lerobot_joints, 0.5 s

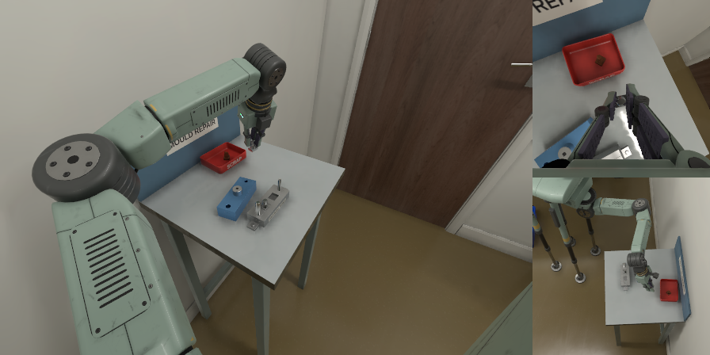R joints -12 109 80 86 95 91 -78, 775 -318 114, 42 -6 -91, 2 -100 8, 15. Torso joints 519. Base. Camera 230 -44 460, 67 -40 -63, -51 -86 0
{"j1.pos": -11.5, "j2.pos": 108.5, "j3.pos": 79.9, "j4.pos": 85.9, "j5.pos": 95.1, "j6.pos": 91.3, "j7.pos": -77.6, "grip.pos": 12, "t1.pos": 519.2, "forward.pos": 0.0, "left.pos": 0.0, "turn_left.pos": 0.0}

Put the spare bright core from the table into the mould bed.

{"j1.pos": -17.8, "j2.pos": 110.8, "j3.pos": 73.5, "j4.pos": 108.6, "j5.pos": 87.9, "j6.pos": 97.1, "j7.pos": -104.8, "grip.pos": 8, "t1.pos": 519.5, "forward.pos": -0.1, "left.pos": 0.1, "turn_left.pos": 0.0}
